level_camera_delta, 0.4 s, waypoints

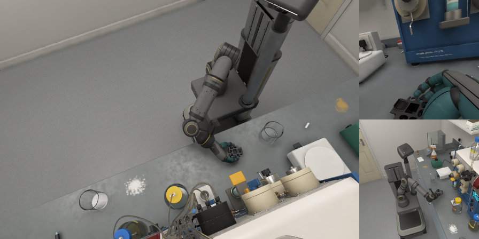R 157 840 223, 81 57 13, 16 0 -99, 37, tips 13 7 105, 18 63 105, 3 49 106. Camera 1719, -8 91 41, 100 8 0

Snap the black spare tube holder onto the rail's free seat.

R500479500500500500477t501525496i500485496m501493496
